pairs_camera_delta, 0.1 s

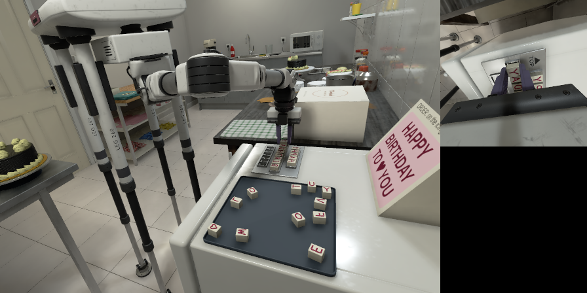R 239 -24 865, 11 90 42, 91 8 -41, 25. Base. Camera 409, -12 -90 -42

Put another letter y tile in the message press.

position x=+1 y=+6 z=+3 grip=-6
